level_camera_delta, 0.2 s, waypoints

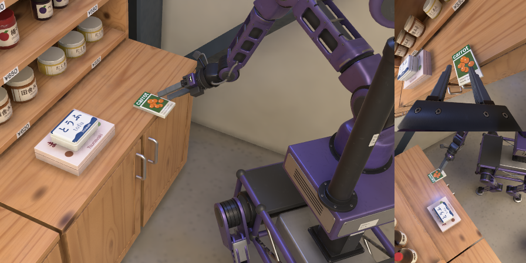R -17 1037 1256, -77 62 14, 59 61 53, 42. Camera 1097, 6 69 72, 100 -8 0

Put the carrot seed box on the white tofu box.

R515502494491510514501
